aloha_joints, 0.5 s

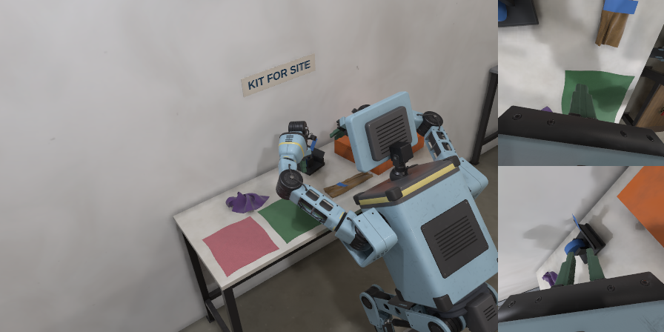R joints 147 34 -82 96 -99 67 -85, 647 -73 183, 62 39 -68, -21 -75 -62, 22. L joints 153 27 -93 74 -65 111 -45, 565 178 139, -16 2 -99, -98 10 16, 0. Torso joints 217. Base. Camera -668 1016 1213, 75 -34 -56, -49 -86 -13
[2.667, 0.474, -1.621, 1.292, -1.128, 1.932, -0.787, 0.00, 2.564, 0.585, -1.432, 1.684, -1.724, 1.168, -1.487, 0.20, 0.217, 0.000, 0.000, 0.000]

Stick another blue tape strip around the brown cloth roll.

[2.667, 0.475, -1.621, 1.291, -1.128, 1.932, -0.787, 0.00, 2.473, 0.465, -1.347, 1.258, -1.447, 1.191, -2.192, 0.20, 0.217, 0.000, 0.000, 0.000]
